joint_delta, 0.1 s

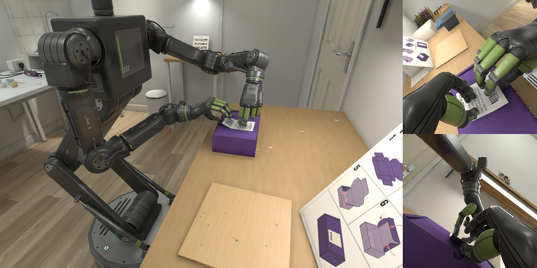R joints 1 5 -56 109 -83 -50 76, 430 52 876, 86 10 -49, 49 6 87, 20, tips 16 27 125, 21 62 125, 4 63 126, -13 63 121, -27 65 109. L joints 61 24 -57 81 85 -83 -41, 490 54 865, -7 9 -99, 0 100 9, 16, tips 15 -31 124, 23 -62 125, 7 -62 125, -10 -40 66, -21 -39 59. Torso joints 382. Base. Camera 545 -741 1241, -23 84 -48, 97 26 -1

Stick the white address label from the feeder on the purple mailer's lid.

R472506481527479487492505t499497499i500502500m501502499r500503500l500503500 L495499494494494502497509t500501501i501491502m500491505r500500500l500500500 B500500500
